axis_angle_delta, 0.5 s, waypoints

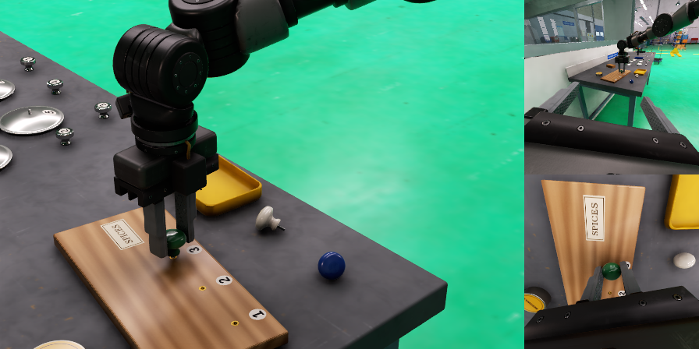R 647 -525 43, 0 0 -100, -99 -12 0, 31. L 442 82 206, 44 -89 -7, -87 -41 -26, 110. Camera 1110 163 586, -57 -66 -49, -75 66 0

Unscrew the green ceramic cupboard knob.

right position: 0.0 0.0 0.1; rotation: 0.00 0.00 1.00 63.4; gripper: 4.6
left position: 0.0 0.0 0.0
